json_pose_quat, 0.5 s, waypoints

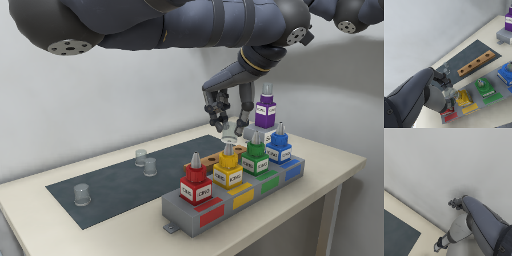R 681 -190 314, 0 0 -100, 100 0 0, 96, tips 15 -12 123, 21 106 124, 4 106 125, -13 107 122, -28 104 102. L 394 37 162, 0 1 -100, -100 0 0, 23, tips 15 -26 124, 24 -64 126, 6 -64 125, -10 -42 56, -22 -42 51. Camera 21 504 374, 67 -66 -34, -70 -72 0
{"right": {"position": [0.681, -0.190, 0.314], "rotation": [0.000, -0.707, -0.707, 0.000], "gripper": 0.096, "thumb": [0.015, -0.012, 0.123], "index": [0.021, 0.106, 0.124], "middle": [0.004, 0.106, 0.125], "ring": [-0.013, 0.107, 0.122], "little": [-0.028, 0.104, 0.102]}, "left": {"position": [0.394, 0.037, 0.162], "rotation": [0.001, -0.706, 0.708, 0.002], "gripper": 0.023, "thumb": [0.015, -0.026, 0.124], "index": [0.024, -0.064, 0.126], "middle": [0.006, -0.064, 0.125], "ring": [-0.010, -0.042, 0.056], "little": [-0.022, -0.042, 0.051]}}

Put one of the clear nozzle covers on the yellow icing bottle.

{"left": {"position": [0.394, 0.037, 0.135], "rotation": [0.001, -0.705, 0.709, -0.001], "gripper": 0.008, "thumb": [0.016, -0.040, 0.121], "index": [0.023, -0.056, 0.123], "middle": [0.006, -0.056, 0.123], "ring": [-0.011, -0.042, 0.056], "little": [-0.021, -0.040, 0.052]}}
